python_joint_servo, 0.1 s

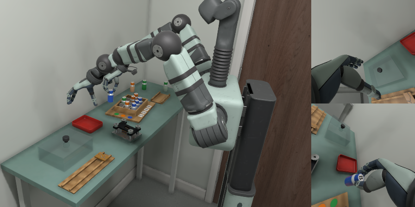R joints 149 30 -6 102 -10 -17 -51, 545 -300 178, 3 2 -100, 87 49 3, 17, tips 11 24 104, 20 52 105, 6 54 105, -8 36 47. L joints 151 -6 33 93 30 -21 8, 563 31 270, 0 0 -100, -100 0 0, 81, tips 13 10 103, 18 -89 104, 3 -89 105, -11 -90 102. Torso joints 750. Base. Camera 160 1061 825, 10 -89 -45, -99 -15 8
right.servo_j([2.603, 0.524, -0.099, 1.781, -0.166, -0.302, -0.887])
right.gripper.move(0.017)
right.move_thumb(0.011, 0.024, 0.104)
right.move_index(0.020, 0.052, 0.105)
right.move_middle(0.006, 0.054, 0.105)
right.move_ring(-0.008, 0.036, 0.047)
left.servo_j([2.628, -0.097, 0.571, 1.625, 0.519, -0.362, 0.135])
left.gripper.move(0.081)
left.move_thumb(0.013, 0.010, 0.103)
left.move_index(0.018, -0.089, 0.104)
left.move_middle(0.003, -0.089, 0.105)
left.move_ring(-0.011, -0.090, 0.102)
torso.move(0.750)
base.move(0.000, 0.000, 0.000)

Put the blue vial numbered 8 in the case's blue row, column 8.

right.servo_j([2.632, 0.555, -0.145, 1.797, -0.180, -0.317, -0.929])
right.gripper.move(0.001)
right.move_thumb(0.014, 0.040, 0.099)
right.move_index(0.018, 0.044, 0.102)
right.move_middle(0.005, 0.047, 0.102)
left.servo_j([2.633, -0.099, 0.575, 1.628, 0.521, -0.363, 0.139])
